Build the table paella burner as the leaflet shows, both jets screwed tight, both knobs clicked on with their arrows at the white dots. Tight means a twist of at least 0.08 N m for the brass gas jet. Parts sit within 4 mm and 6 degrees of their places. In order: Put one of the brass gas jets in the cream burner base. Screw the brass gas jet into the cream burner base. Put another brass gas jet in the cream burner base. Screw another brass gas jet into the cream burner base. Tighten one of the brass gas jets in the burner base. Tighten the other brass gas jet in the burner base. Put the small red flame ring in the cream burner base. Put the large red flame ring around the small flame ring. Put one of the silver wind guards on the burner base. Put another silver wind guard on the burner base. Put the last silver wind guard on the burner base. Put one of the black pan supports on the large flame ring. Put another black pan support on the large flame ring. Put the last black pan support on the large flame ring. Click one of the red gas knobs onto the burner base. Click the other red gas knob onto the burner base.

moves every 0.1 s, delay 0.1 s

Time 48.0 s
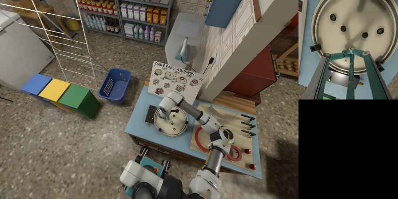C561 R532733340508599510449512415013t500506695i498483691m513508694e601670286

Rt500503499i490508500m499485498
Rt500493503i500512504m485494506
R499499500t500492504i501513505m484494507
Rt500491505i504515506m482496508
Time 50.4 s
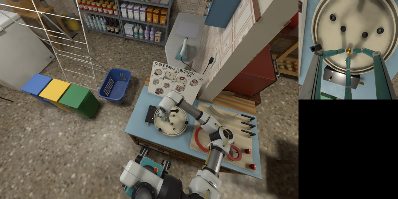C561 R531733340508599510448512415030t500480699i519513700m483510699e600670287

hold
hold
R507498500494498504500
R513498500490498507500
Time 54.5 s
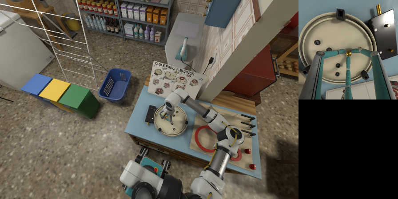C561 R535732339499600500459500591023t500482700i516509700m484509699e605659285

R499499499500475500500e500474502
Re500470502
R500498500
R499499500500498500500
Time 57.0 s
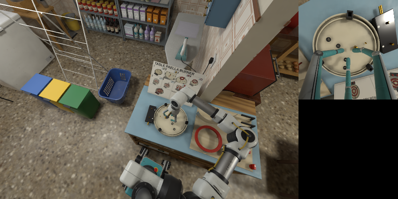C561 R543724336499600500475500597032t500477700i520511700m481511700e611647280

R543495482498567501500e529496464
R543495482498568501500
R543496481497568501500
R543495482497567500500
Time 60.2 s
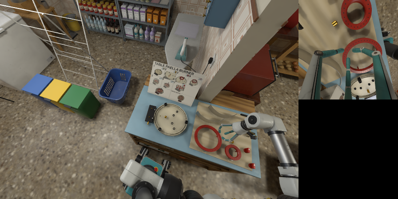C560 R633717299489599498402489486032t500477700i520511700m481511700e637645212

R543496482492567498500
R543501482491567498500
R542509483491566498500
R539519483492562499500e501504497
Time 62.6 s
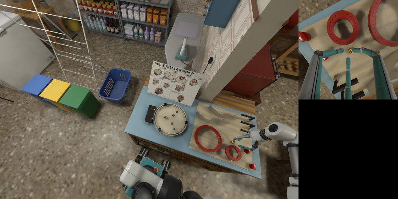C560 R659726287487599496475500597032t500477700i520511700m481511700e636646206

R494517498
R494519498
R496516499
R497512499500501499500
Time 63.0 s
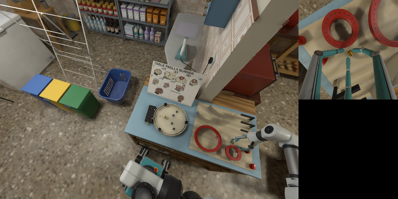C560 R657731287486599497479500598032t500477700i520511700m481511700e636648206

hold
hold
R498499500500500500500
hold
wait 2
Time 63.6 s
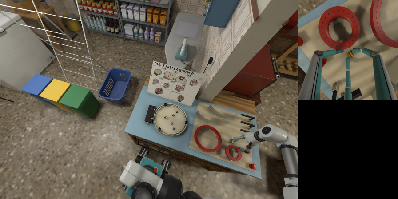C560 R657734287487599497480501598032t500477700i520511700m481511700e636649206

hold
Ri491495498m509495498
hold
Ri491495498m509495498
Ri492495499m509496499
Ri491497499
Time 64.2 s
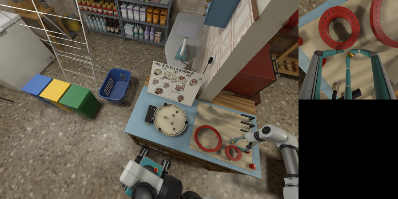C560 R657734287487599497480501598022t500477700i514507699m487507698e636649206

hold
Ri492500498
hold
hold
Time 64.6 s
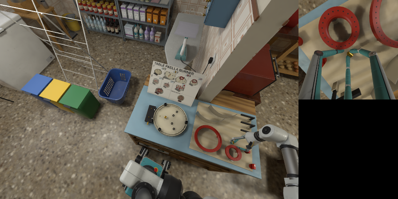C560 R657734287487599497480500598021t500477700i513505699m488506700e636649206

R499495499
R498488499
R495475501502496500500
R489464504504492501500
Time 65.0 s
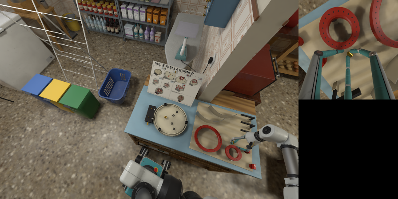C560 R657733287487599497480501598020t500477700i513505699m488506700e636648206

R479460509507483501500
R469463514511475502500
R459472518514466502500
R452482521517461502500e499499490
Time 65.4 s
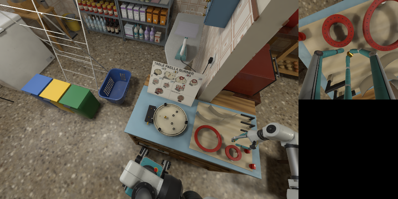C560 R652722290486599501465494594020t500477700i513505699m488506700e636646203

R447490523519457501500
R446494524521456499500
R444497524522455498500
R444498523523456496500
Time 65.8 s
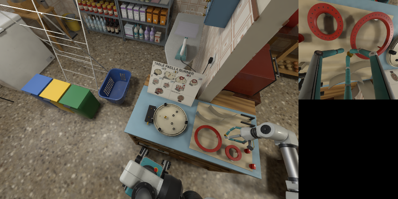C560 R637718298482597513428478566020t500477700i513505699m488505700e635646200

R444498522523456495500
R445498522524457493500
R444497522524457491500
R444498522525458490500
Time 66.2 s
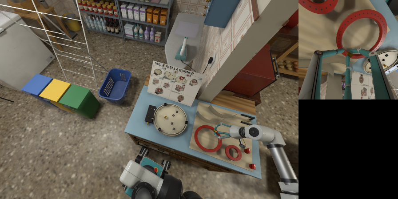C560 R619717307477594527406472518020t500477700i513505699m488505700e635648198

R444498521525459488500e500503498
R444498521526460487500
R443498521526460485500
R443498521526461484500
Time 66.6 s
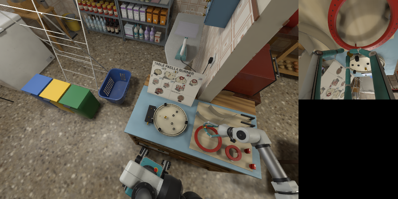C560 R602717315474587541406487468020t500477700i513505699m488505700e635649198

R443498520527462482500
R443499519527463481500
R443499519528464479500
R442499519528465478500
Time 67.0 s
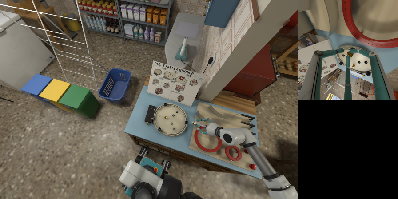C560 R584716323470580553429518432020t500477700i513505699m488505700e636651201

R442499519528467477500e501505524
R442501519529468476500e501505527
R442506518529469475500e500506532
R442514518529470474500e498513538
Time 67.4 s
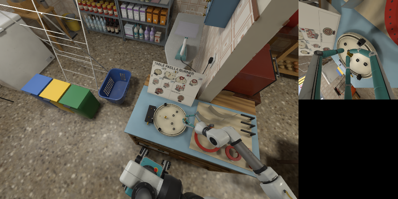C560 R566716330467570564467555423020t500477700i513505699m488505700e637653210

R446524516527473475500e497520538
R451530514524477477500e495527536
R463528510519484482500e494526528
R473521507513489487500e495522519
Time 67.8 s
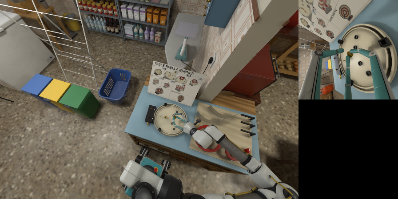C561 R550722337464559572508579439020t500477700i513505699m488506700e636659223

R485512504508494492500e497513509
hold
hold
hold
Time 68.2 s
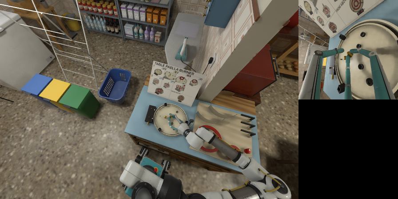C561 R543727339464555575523584450020t500477700i513505699m488506700e635664228

hold
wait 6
R499502499
R499505499
R499509499
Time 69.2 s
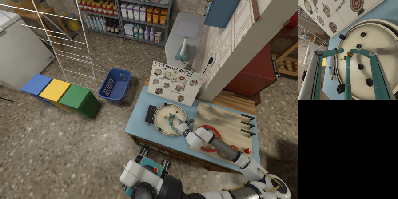C561 R543728339464555575524584451020t500477700i513505699m488506700e635665228

R499511498
R499510498
R499507497
R499505495
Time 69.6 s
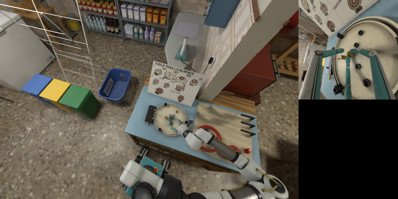C561 R544731338464555575524584451020t500477700i513505699m488505700e635667228

R499505493
R499504493
R500503495
hold
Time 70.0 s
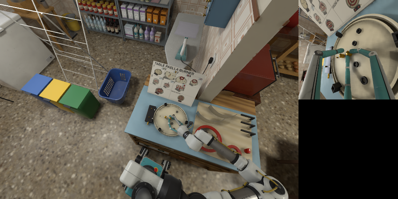C561 R544733337464555575523584451019t500477700i512504699m488504699e635668226

hold
hold
R498498499i495500499m505499499
R498497499i498500500m502500500
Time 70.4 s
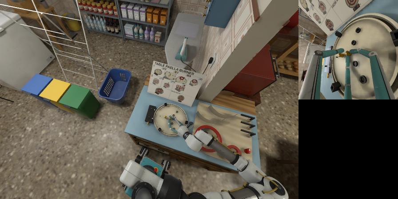C561 R544733336464555575524584451019t500477700i511505699m489504699e635668226

R498495500498500499500i501500500m499500500
R498494501496500498500t500498500i501501500m499501500
R497494502491500495500t500497500i502501500m498501500
R497494503485500493500t500496500i502501500m498502500e498471531
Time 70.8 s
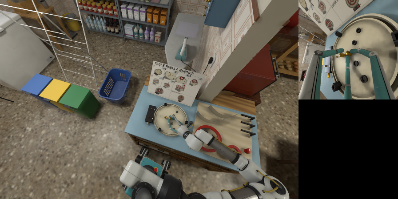C561 R544732336464557574524582449022t500476700i513505699m487505700e635667227

R496495504480500490500i503502500m497502500e494464544
R496494505476500488500t500499500
R496495505474500486500t500503500i504503500m496503500
R496495505473500486500t500504500i504503500m496504500
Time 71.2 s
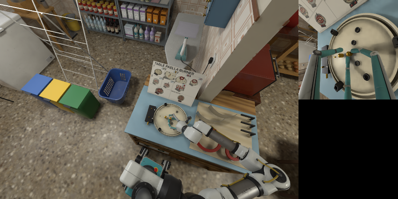C561 R544732337471575560532567432028t500473700i516507699m484507700e633658239

R495494506472500486500i503503500
R495495506472500486500
R495495506472500486500
R494496506473500487500
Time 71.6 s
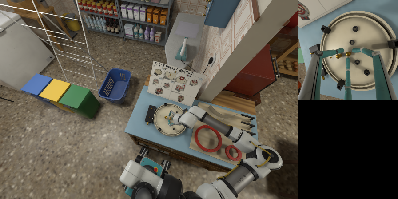C561 R544732337484593534539538416032t500477700i519511699m481511700e626647258

R495497505475500488500
R495499505478500489500
R496500503484500491500e473494531
R496501502489500494500e479496522
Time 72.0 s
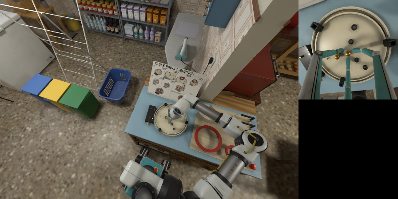C561 R544733337496600508543509410032t500477700i519511699m480511700e615643274

hold
hold
R499500500499500499500
hold
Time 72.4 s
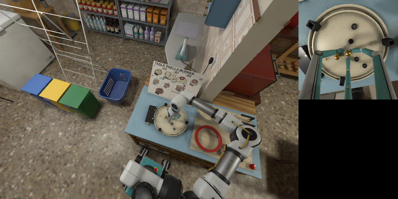C561 R544733337500600500543500410032t500477700i519511699m480511700e610642280

hold
hold
R499499499
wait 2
Rt500506499i496498500m506497499
hold
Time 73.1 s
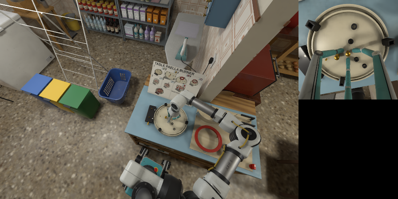C561 R544733337500600500543500410032t500477700i519511699m481511700e610642280

R498499500t500506500
Rt500504500i496498500m504498500
Rt500504500i496498500m504498500
Rt500505500i496498500
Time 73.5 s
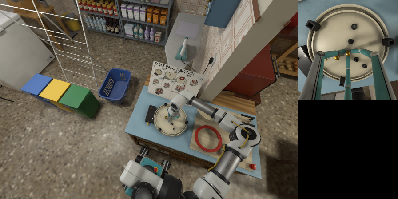C561 R544733337500600500543500410018t500485700i514508699m487507699e610642280

Rt500505500i496498500m504498500
Rt500499500i500500501m499500500
Rt500507497i491494496m510494496
Rt500515494i481489492m519489492
Rt500521491i474485487m526485487
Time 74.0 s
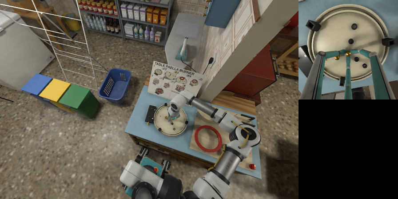C561 R544733337500600500543500410014t500487699i512507700m489506699e610642280

Rt500520492
Rt500518493i476487489
Rm525484488
Ri475487489
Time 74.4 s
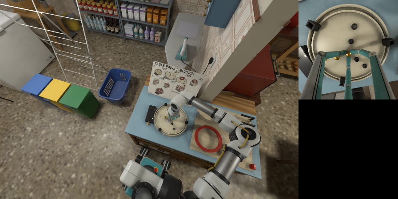C561 R544733337500600500543500410010t500490698i511506699m490507699e610642280

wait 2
R499493499
R498488499500499500500i475488489
R496481500500494500500
R493477501500488500500
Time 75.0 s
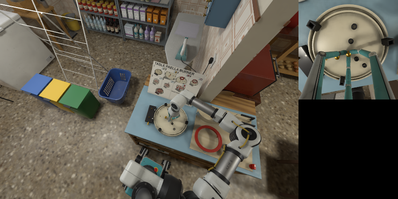C561 R544732336500600500543500410010t500490698i511506699m490507699e610641280

R488478503500478500500
R483481504500468500500
R479484506500459500500t500517494i474488488m524484488
R476485506500453500500
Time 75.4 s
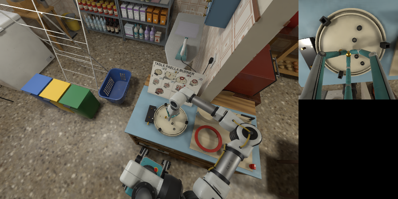C561 R541726337500600500560500420010t500490698i510506699m490507699e608639281

R474486506500449500500
R473487506500448500500
R473492507500447500500e482500515
R473500507500448500500e483503514
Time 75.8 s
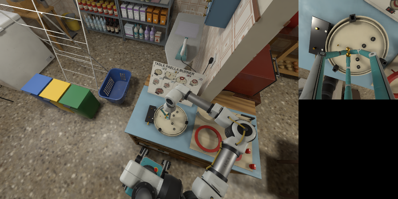C561 R534721340500600500593500462010t500489698i510506699m489506699e604638286

R475510507500451500500
R478518505500457500500
R483520503500466500500
R488516502501477500500
